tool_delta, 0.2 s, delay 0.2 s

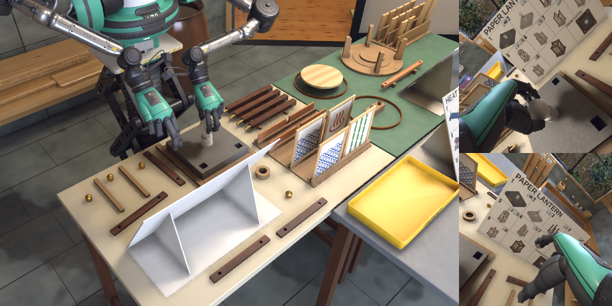R -174 745 894, 0 100 0, 66 0 -75, 96, tips 15 -12 123, 24 105 124, 6 106 125, -10 40 66, -21 39 59. L -71 857 1078, 0 100 2, -53 -2 85, 39, tips 13 -22 126, 25 -76 125, 4 -75 124, -10 -41 66, -22 -39 60. Base. Camera 980, 0 67 74, 100 -1 0

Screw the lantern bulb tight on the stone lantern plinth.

R500500500t500500500i499500500m500500500r500500499l500500500 L498499502501500596485t501481496i499509498m500508497r500500500l500500500
